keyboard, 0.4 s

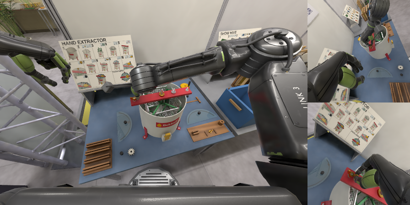R -78 358 338, -5 100 8, -25 -9 96, 0, tips 16 39 124, 17 54 126, 7 45 63, -10 43 56, -22 42 51. L -298 202 258, 0 100 0, -77 0 -64, 15, tips 15 -32 124, 23 -62 125, 6 -62 125, -10 -40 66, -22 -39 60. Base. Camera 1396, 0 77 64, 100 0 0

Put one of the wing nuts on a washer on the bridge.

R> z28 thumb 0 -26 0 index -1 26 0 middle 0 -1 6 ring 0 -2 6 little 1 -2 5
